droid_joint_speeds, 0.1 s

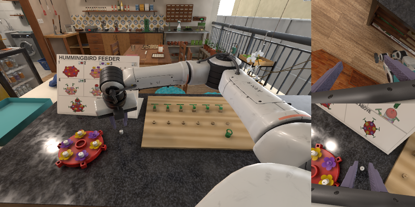R joints 96 41 -95 103 -108 84 -100, 553 -211 50, 37 -12 -92, -30 -95 1, 32. L joints 0 128 18 97 131 -100 17, 352 408 278, 0 0 -100, 0 -100 0, 128. Torso joints 370. Base. Head -40 34. Camera 137 -57 438, 63 -53 -56, -65 -76 0

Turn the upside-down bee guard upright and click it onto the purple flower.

[-0.04, -0.30, 0.12, -0.95, 0.77, 0.33, -0.70, 0.75, 0.00, -0.01, 0.00, 0.00, 0.00, 0.00, 0.00, 0.00, 0.000, 0.000, 0.000, 0.00, 0.00, 0.00]
